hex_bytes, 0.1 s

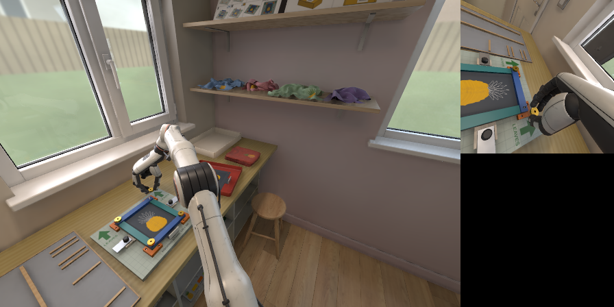R -386 567 670, 0 100 0, -95 0 -30, 17, tips 21 48 176, 34 85 178, 9 86 177, -14 58 81, -31 59 73. Base. Camera 1452, 0 49 87, 100 0 0

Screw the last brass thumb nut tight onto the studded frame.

8378457F77F97FF752FC7800800800800800800800800800800800800800800800800800800
